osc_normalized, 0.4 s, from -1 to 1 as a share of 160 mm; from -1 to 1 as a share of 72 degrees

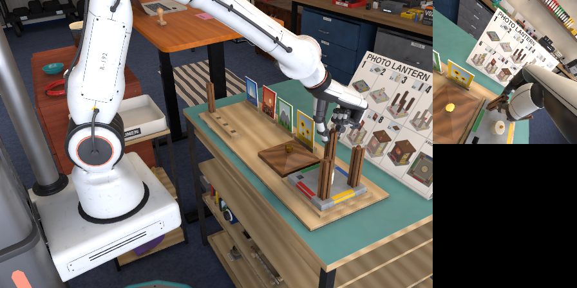R 646 -146 146, 1 0 -100, 99 -15 1, 5, tips 23 47 176, 24 83 178, 9 64 89, -14 61 79, -31 59 72. Base. Camera -48 -729 688, 41 74 -54, 85 -53 -7

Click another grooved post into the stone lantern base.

[-0.001, 0.000, -0.008, 0.000, 0.000, 0.000, 0.88, -0.008, -0.171, 0.055, -0.022, 0.174, 0.063, 0.000, 0.000, 0.000, 0.000, 0.000, 0.000, 0.000, 0.000, 0.000, 0.000, 0.000, 0.000]
